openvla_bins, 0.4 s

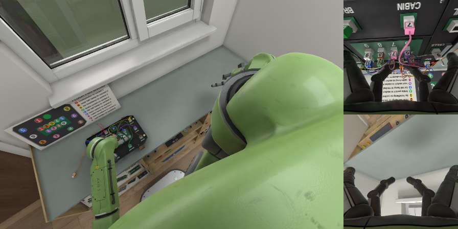R 322 -186 770, -7 -1 100, -99 12 -7, 126, tips 18 -98 131, 18 104 128, -18 21 146, -18 -22 147. L -332 153 754, -28 10 95, -85 44 -29, 126, tips 18 99 131, 18 -104 128, -18 -10 146, -18 14 147. Base. Camera 789, 0 -49 -87

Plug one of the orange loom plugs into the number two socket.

128 128 128 128 128 128 255 128 128 128 128 128 128 128 128 128 128 128 128 125 124 130 128 128 128 255 128 128 128 128 128 128 128 128 128 128 128 128 128 128 128
